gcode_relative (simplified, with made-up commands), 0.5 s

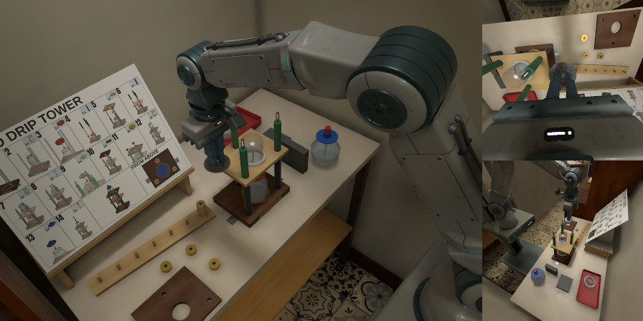R 581 128 267, -1 1 -100, -5 100 1, 11. Camera 88 473 844, 54 -46 -70, -69 -72 -7

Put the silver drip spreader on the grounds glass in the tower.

G91 G1 X10.8 Y-75.3 Z60.7 A0.0 B-0.1 C-0.5 S0.0
